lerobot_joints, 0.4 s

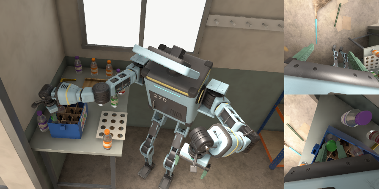R joints 110 3 94 62 89 87 135, 537 -561 164, 0 0 -100, -34 -94 0, 30. L joints 122 45 -74 82 96 -115 41, 528 308 377, 0 0 -100, 0 -100 0, 110. Torso joints 455. Base. Camera 1113 356 1255, -66 -35 -66, -52 85 7
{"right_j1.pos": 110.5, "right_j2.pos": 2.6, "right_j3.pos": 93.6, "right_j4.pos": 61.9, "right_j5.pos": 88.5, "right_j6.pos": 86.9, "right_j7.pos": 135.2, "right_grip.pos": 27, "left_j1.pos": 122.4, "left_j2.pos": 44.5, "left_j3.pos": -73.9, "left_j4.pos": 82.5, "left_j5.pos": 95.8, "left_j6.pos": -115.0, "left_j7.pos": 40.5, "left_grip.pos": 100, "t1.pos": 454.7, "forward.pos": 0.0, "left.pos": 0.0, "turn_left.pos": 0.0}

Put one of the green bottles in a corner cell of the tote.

{"right_j1.pos": 110.4, "right_j2.pos": 2.6, "right_j3.pos": 93.6, "right_j4.pos": 62.0, "right_j5.pos": 88.6, "right_j6.pos": 86.8, "right_j7.pos": 135.1, "right_grip.pos": 40, "left_j1.pos": 122.4, "left_j2.pos": 44.5, "left_j3.pos": -73.9, "left_j4.pos": 82.4, "left_j5.pos": 95.8, "left_j6.pos": -115.0, "left_j7.pos": 40.5, "left_grip.pos": 100, "t1.pos": 454.6, "forward.pos": -0.1, "left.pos": -0.2, "turn_left.pos": 0.0}
